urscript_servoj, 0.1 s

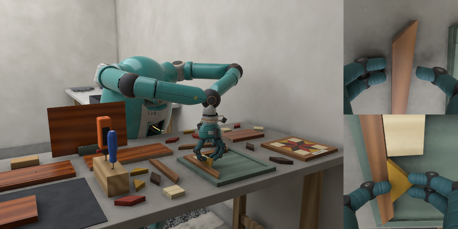R joints 98 41 -81 65 92 -81 -30, 601 -140 37, 0 -1 -100, 26 96 -1, 23, tips 0 -22 130, 12 18 131, -12 18 131. L joints 97 52 -90 115 -106 66 57, 436 79 5, 14 -10 -99, 84 -51 17, 40, tips 0 30 129, 12 -28 130, -12 -28 130. Torso joints 447. Base. Camera 1235 -932 432, -71 67 -21, 69 72 -1
servoj([1.7111, 0.7160, -1.4192, 1.1328, 1.6072, -1.4053, -0.5260]) # right
rq_move(209) # right
set_thumb([0.000, -0.022, 0.130]) # right
set_index([0.012, 0.018, 0.131]) # right
set_middle([-0.012, 0.018, 0.131]) # right
servoj([1.6959, 0.9108, -1.5746, 2.0077, -1.8456, 1.1474, 0.9869]) # left
rq_move(173) # left
set_thumb([0.000, 0.030, 0.129]) # left
set_index([0.012, -0.028, 0.130]) # left
set_middle([-0.012, -0.028, 0.130]) # left
set_torso([0.447])
set_base([0.000, 0.000, 0.0000])

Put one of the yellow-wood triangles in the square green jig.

servoj([1.7003, 0.7090, -1.4209, 1.1243, 1.6006, -1.3959, -0.5301]) # right
rq_move(239) # right
set_thumb([0.000, -0.008, 0.122]) # right
set_index([0.012, 0.007, 0.125]) # right
set_middle([-0.012, 0.007, 0.126]) # right
servoj([1.6892, 0.9095, -1.5772, 2.0066, -1.8539, 1.1432, 0.9883]) # left
rq_move(175) # left
set_thumb([0.000, 0.029, 0.129]) # left
set_index([0.012, -0.027, 0.130]) # left
set_middle([-0.012, -0.027, 0.130]) # left
set_base([0.000, 0.000, 0.0003])
